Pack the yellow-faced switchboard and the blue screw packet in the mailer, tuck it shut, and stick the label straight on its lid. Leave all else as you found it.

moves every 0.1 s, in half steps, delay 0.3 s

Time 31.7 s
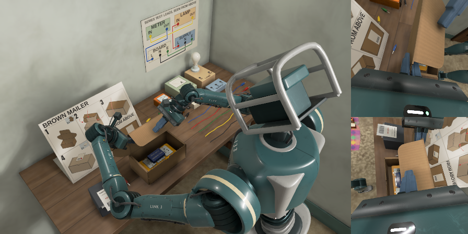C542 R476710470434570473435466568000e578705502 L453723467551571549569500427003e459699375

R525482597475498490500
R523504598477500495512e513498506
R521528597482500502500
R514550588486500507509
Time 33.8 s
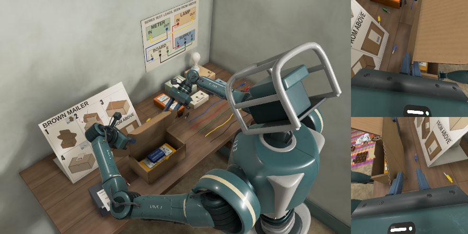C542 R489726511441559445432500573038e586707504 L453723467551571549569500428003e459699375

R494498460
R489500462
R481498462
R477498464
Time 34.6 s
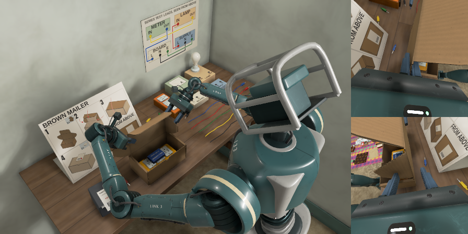C542 R489725497441559446432499573056e590711502 L453723467552571548568500427003e459699375

R466500488
R471500495
R482502498
hold
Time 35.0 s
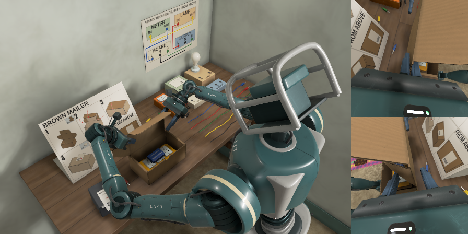C542 R482725490441559445432500573056e584712500 L453723467551571548569500427003e459699375

R498500501
R499500503500502500462 L500500500500500500533
hold
R500500500
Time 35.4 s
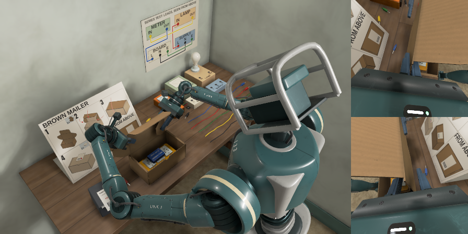C542 R478725490441559445432500573038e581711499 L453723467551571549569500428003e459699375

hold
hold
R501500502
hold
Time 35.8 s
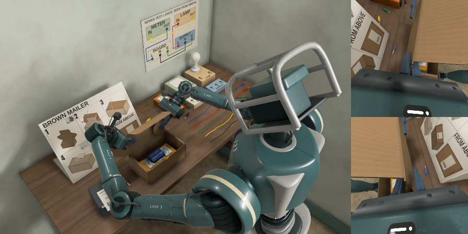C542 R478725490441559445432500573017e581711499 L453723467551571549569500428003e459699375

L500500500
L497500499
L481498483
L465496466500500500504
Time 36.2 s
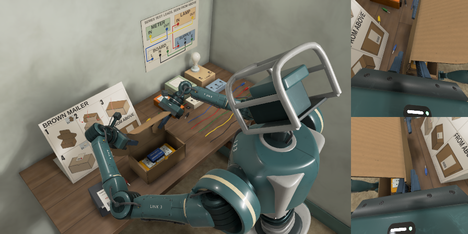C542 R478725490441559445432500573008e581711499 L453723467551571549569500428036e459699375

L453496451
L453500442
L465500442
L485500446
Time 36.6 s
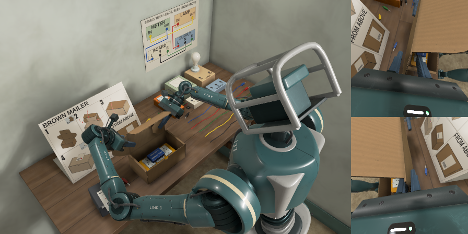C542 R478725490441559445432500573008e581711499 L450723464551571549569500428039e458698373

L512500456e501518455
L532502464500502500503
L545502476
L550502487
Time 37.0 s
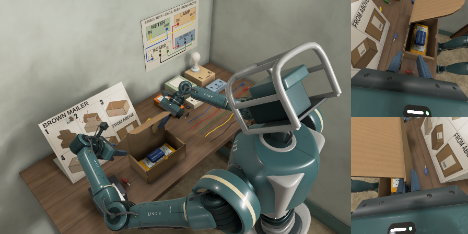C542 R478725490441559445432500573008e581711499 L442722453551571549569500428040e456698364

L552500503499500498500
L550500515499500498487
R500500500506502504500 L536500526
R503500497510502511500 L525502529503502501481
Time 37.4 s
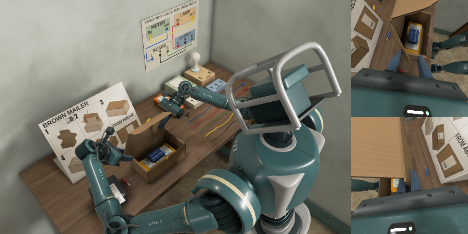C542 R478725489441559445431499572008e581711499 L450723447551571549569501427043e458702356

R507500491516502516500 L515508520512502511500
R510502486522500520500 L511516502522500520492
R511502483525498523500 L509520490528500526500
R512504485526498525500 L511520490528500526500
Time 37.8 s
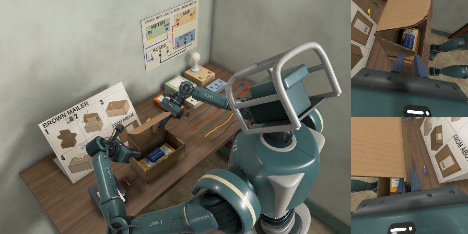C542 R478725490438559447432495573008e583712499 L458723451551571549569501427022e459704357

R512506485526498525500 L511522490528500526500
R512510485526498527500 L511524490530502526500
R512512485528498526500 L511526490530502526500
R512512485527500524500 L509524489527500524500
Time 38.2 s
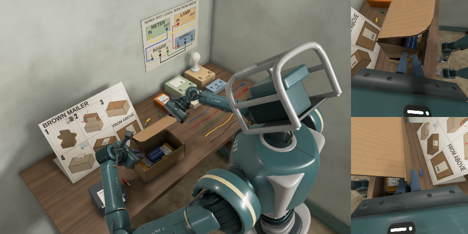C542 R480726487429556458435471570008e591716499 L460727450539568562567525430013e461708347

R512514487526500525500e540528480 L496510482516500516500
R511516488526500527500 L483494476
R509518489526500525500 L470482468
R509514490526500525500 L467480461
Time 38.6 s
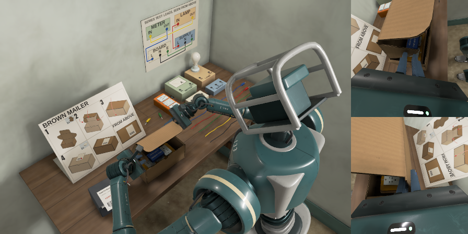C542 R483727484419549469443445561008e600720497 L462732448526560575559552438014e466712334

R507512491520500521500 L471482466
R506510494516498516540 L479488476
R503508497508498510540 L489494487
R502504499501500504540
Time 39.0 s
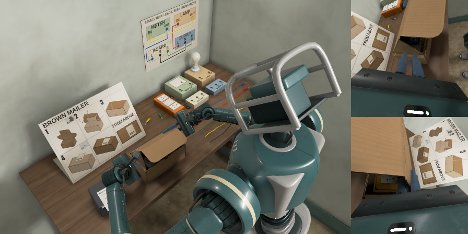C542 R485730482412540477453427550008e608725493 L458730442525559577558555439014e467709328

R501502502500500500532 L500500500
R500500500500500500500
hold
hold
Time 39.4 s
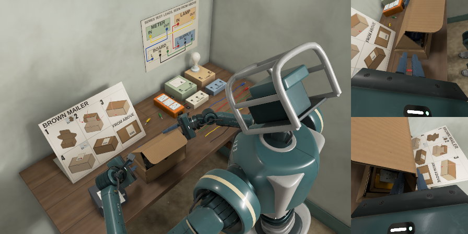C542 R486732481408534480461418542033e610727491 L454727438525559577558555439014e466707326

hold
hold
hold
R508492506494500496508 L498500494499496492500
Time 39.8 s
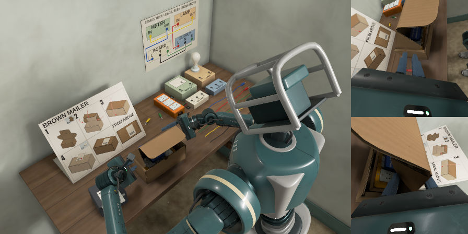C542 R486732481408534480461418542056e611727491 L454727438525559577558554439014e466707326

R518484511489500491516 L497500486500492483503
R530480513490500491500 L495502480500488475500
R537480510494500494506 L494502477498486469500
R544478512 L493500475497486467500
R551476514497500499500 L495500472498486465500
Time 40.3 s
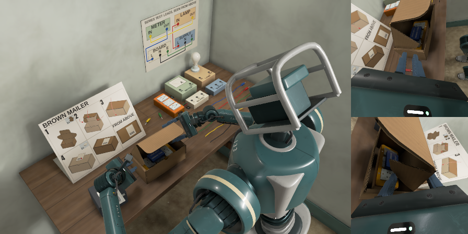C542 R488730483410536478457422546072e611725493 L454727436527557578564550442017e467707325

R556468516496502495500 L495500472498484465500
R552460516497506491500 L493502475498484465500
R534450514493510481500 L493500475498484465500
R514446510489512474503 L493502475496484465503
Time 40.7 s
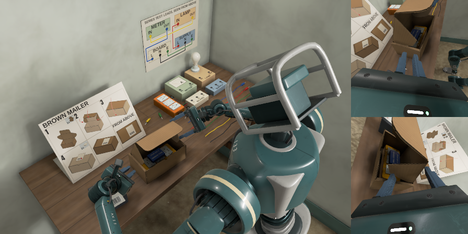C542 R497726485410538477456424548076e620721496 L453728431531552580579533448017e469706320

R505442509488514470500 L491500474496484465500
R502444506487514469500 L491500474499484466500
R497448499487514469500 L493500475499484466500
R489452491489512468500 L493502475498484465500
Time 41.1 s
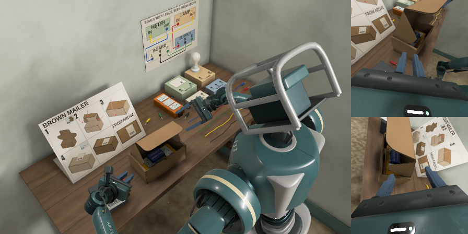C542 R505714488416550481449435556079e623714500 L451728425534543583591507459020e471705315

R469460477489512468500 L491502474498486465500
R448470461490510470503 L491500474498486465500
R433482447492508471500 L491500475498484465503
R427492441493506475500 L491500475497484467500
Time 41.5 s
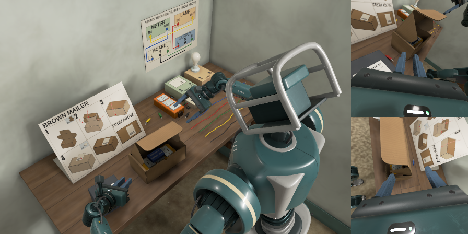C542 R504704488426565483443451566079e609707507 L450728420534536587594486469020e474703311

R426498439494504477500 L491502474497484467500
R432500443495504479500 L491502474498484465500e515496482
R446498455497504484500 L491500474498484465500e516498484
R462498469497502491500 L491500475498484465500
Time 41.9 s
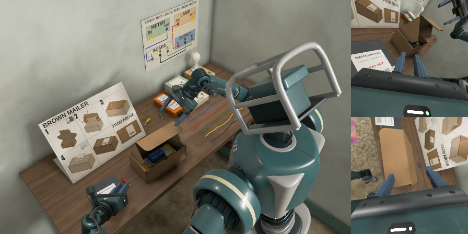C542 R489700476442579483438470573082e583700507 L447728414532528590589459481023e476701306

R482500485 L491500475498484465500
R494500496 L490502476498486465503
L489500474497486467500
R500500500500500500500 L489502474496484465500
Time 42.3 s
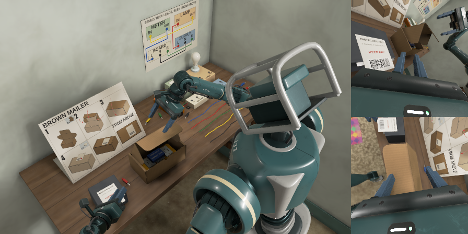C542 R480700468450585482437479575082e566694501 L445728408528522593579439490023e479700303

L491502474498484465500
L491502474498484465500
L489502474499484466500
L489502474499484466503
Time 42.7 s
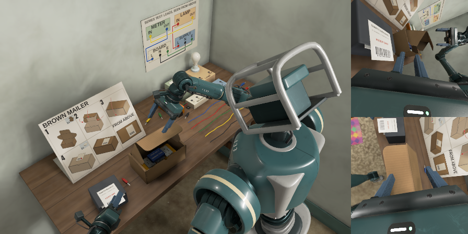C542 R479700467450585481437479575082e565694500 L443729402521516596559419501026e482698299

L489502474498484465500
L490502476496486465500
L489502474496486465500
L489502474499484466500
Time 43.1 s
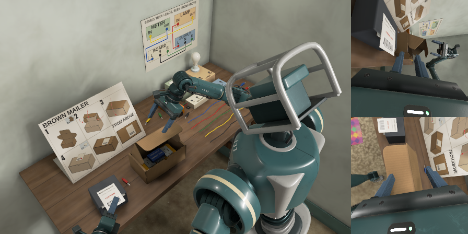C542 R479700467450585481437479575082e565694500 L441729396513512598536407507029e485696296

L489504474499484466500
L490504476498486469500
L492502482498488475500
L496502489500492483500
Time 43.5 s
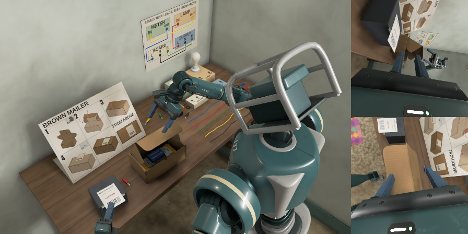C542 R479700467450585481437479575082e565694500 L438730390505511599510401511029e488693293

L498500494501496491500
hold
L500500500
hold
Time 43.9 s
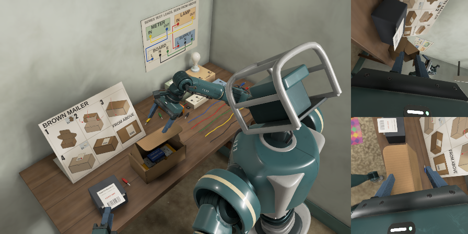C542 R479700467450585481437479575082e565694500 L437730387499511599493401511029e490691290

R500504500 L501504502
R501520497503500501500 L499516509
R502538495506502504500 L496532520
R504546494509502507500e520536495 L495544527498500501500
R505548496510502509489 L494550532
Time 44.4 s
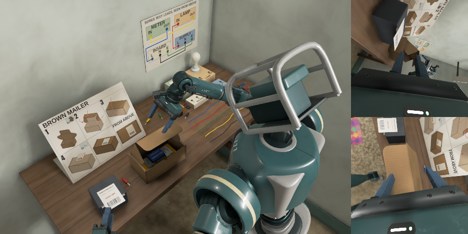C542 R479701467450585482437479575082e565694500 L437731387499511599492401511029e490692290

R505546496512500511500 L497546533
R504542494517500513481 L497538535499500498497
R505538496517500513500 L498524537
R503538497515500514493 L498512537498500501488
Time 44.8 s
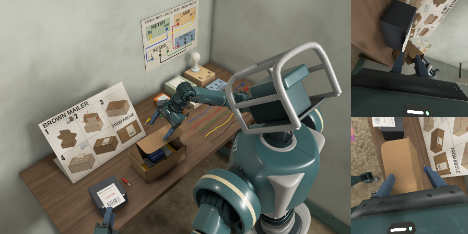C542 R480709466446583487439472574082e569701500 L436739392500511599492401511029e487697295

R500538500515500512500 L500506532
R499536503515500512496 L501504527500500500483
R500536500514500510500 L500502517
R501536497511500509500
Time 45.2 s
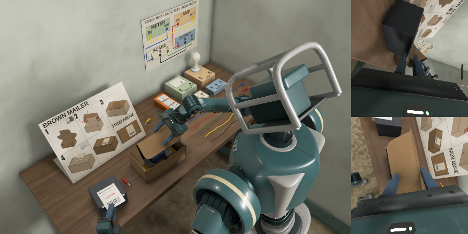C542 R481718465437578497443456569057e575706500 L436744401500512599492401512016e485704300

R504532494511500509500 L498504501498498501500
R506532494511500509496
R511528488511500509500
R514526485511500507500
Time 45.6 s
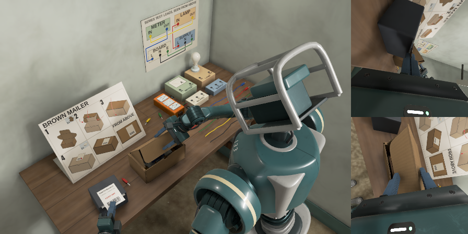C542 R481725464431573504446446565053e579710499 L436744404500511599492401511000e484706302

R514522485503500503500
R513520483494498500507 L499502498
R514522480482496496500 L501486496
R516524480474492492503 L504468492
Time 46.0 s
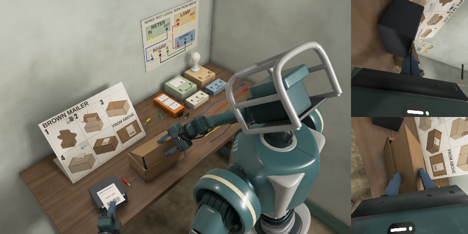C542 R483730462427568509450438560049e583715497 L436744404500511599492401511000e484706302

R516524480470492493500 L508454493
R515528482471492495500 L513448500499502498500
R511528488475492496500 L518454521497504499500
R508524493482494498500 L524462545497506499500
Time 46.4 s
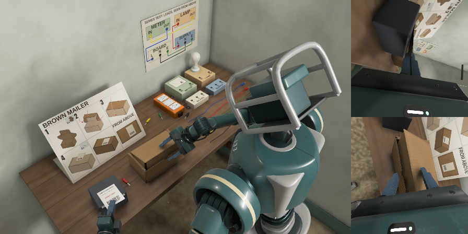C542 R486734459428570500447446565058e586717497 L436741403500512599492401511000e484703300

R503520497487496500500 L527472567497508499500
R501518497490498501500 L533476582497510497500
R500512500 L535480588495512498500
R501502502497500499500 L535480588495512498500
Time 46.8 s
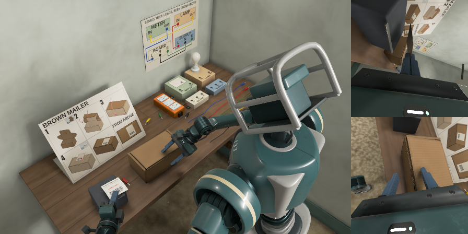C542 R488740455431570482442460570058e592718497 L440731409503513599492401513000e482696298

R503484501 L531482584496510499500
R505460502 L529484579497510499500
R509432507 L524486562497508499500
R510420518495502498481 L516490541497506499500
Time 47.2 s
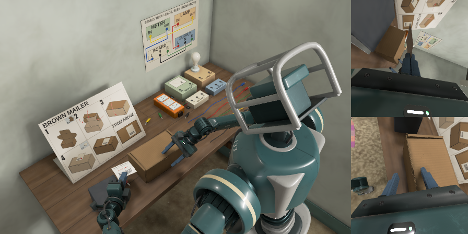C542 R489741455430569479441462571058e594719497 L447727426511515598491402516000e474699307

R509438545487506492500 L509496520
R510468573480510486469
R509488588475514483500
R507494588475514483473
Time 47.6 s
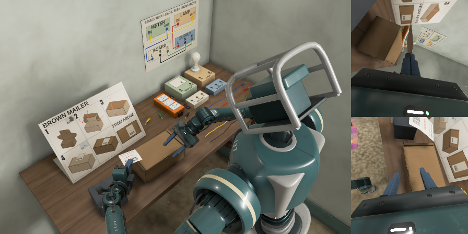C542 R491727458431569478441465573049e593714501 L452723440517517597491402519000e468701316

R507498587477512483500
R508498578478512484483
R506498561483510489500
R504498541489506493500
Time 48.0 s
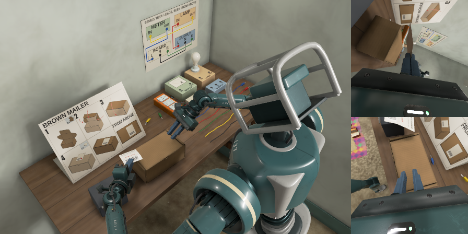C542 R492725476438573472446486583013e597708505 L452724440517517597491402519000e468701317

R501500521494504496500
hold
hold
hold
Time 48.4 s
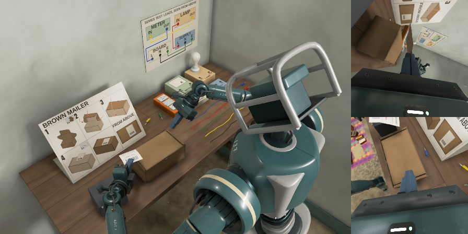C542 R493724488442574467450499587000e598706507 L452724440517517597491402519000e468701317

L518502515500496500500
R500500500 L536506530500492500500
L556508546499486498500
L568510555499484498500
L574510561500482500500
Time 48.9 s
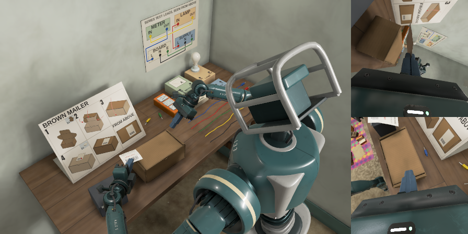C542 R493724488442574467451500587000e598705507 L452724440517517597491402519000e468701317

L574510561500482500500
L573512557500482500500e470498578
L566516551500484500500e486520575
L554512539498488501500e494524563
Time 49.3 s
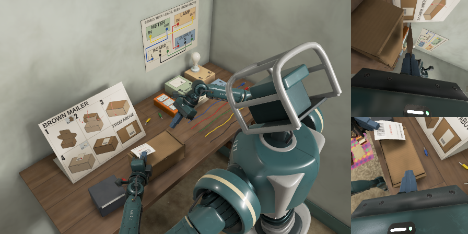C542 R494724488442574467451500587000e598705507 L465726451507517598489402518000e463700325

L535506528498490501500e499518547
L518504515e502512523
Le501504508
hold
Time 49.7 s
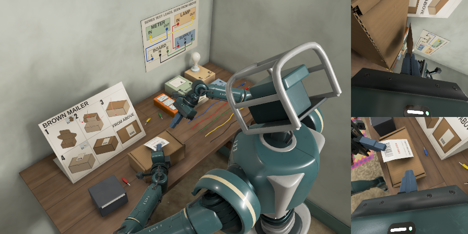C542 R494724488442574467451500587000e598706507 L481728464494517598487402516000e459702340

hold
R482504489 L504512499
R461508480 L506524498502502499500
R448510472 L504528499
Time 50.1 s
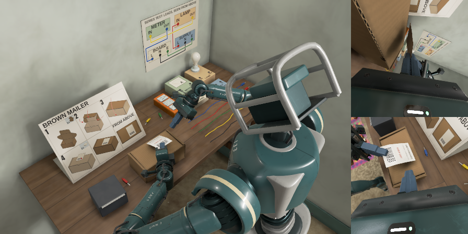C542 R493724488442574467451500587000e598706507 L483728466492518598487402516000e459704343

R443510471 L499524498500502500500
R443510471 L500520500
R443512471 L500520500
R448514472501498502500 L500512500
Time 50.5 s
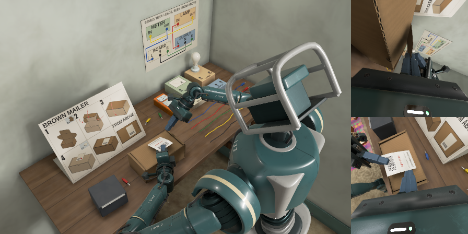C542 R487726484442574467451500587000e591706506 L484732466493517598486402516000e461707343

R455520475
R472528486500500500500 L500500500
R489532498
R501536504
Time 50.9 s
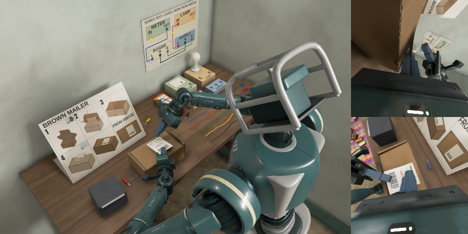C542 R475728478442574467450500587000e579707501 L484736466493517598487402516000e462709342

R506532504
R506518504
R503506501
hold
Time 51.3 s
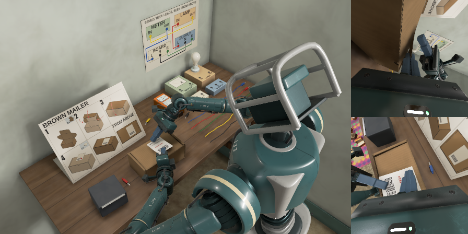C542 R471735477442574466450500587000e577709499 L484736466493517598487402516000e462709342

hold
hold
R500504500
R500506500
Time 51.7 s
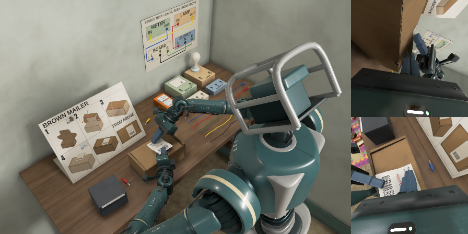C542 R472737477442574467450500587000e578710499 L484736466493517598487402516000e462709342

R500508500
hold
hold
hold
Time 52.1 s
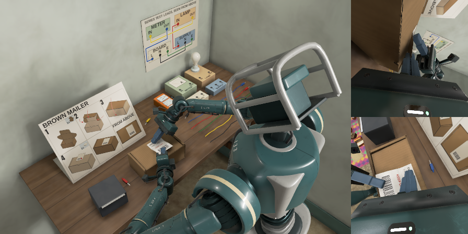C542 R472737477442574467450500587000e578710499 L484736466493517598487402516000e462709342

R501510502
hold
hold
L502500499500500500513
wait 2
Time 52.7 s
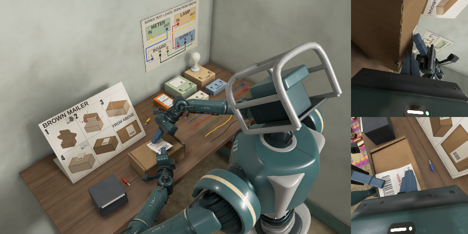C542 R472737477442574466450500587000e578710499 L484736466493517598487402516000e462709342

R500508500
hold
hold
L500500500
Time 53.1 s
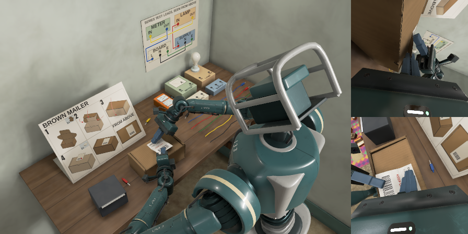C542 R472737477442574466450500587000e578710499 L484736466493517598487402516000e462709342

hold
hold
hold
hold
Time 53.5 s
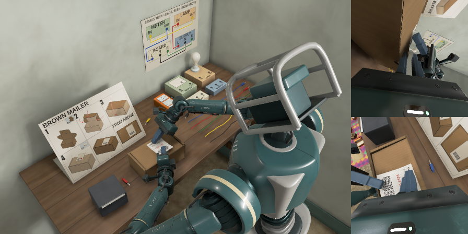C542 R472737477442574467450500587000e578710499 L484736466493517598487402516013e462709342

L500496481
L502492463
L503492453
L503494454
L506504462501500502500e505490465
L511516471502500506500
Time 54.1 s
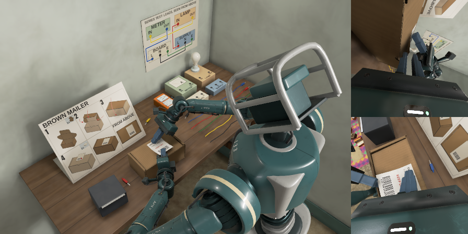C542 R472737477442574467450500587000e578710499 L484735460493517598487402516013e463708339

L516530490503500509500
L517542507502502512500
L518548515502502512500
L514544516502500512500
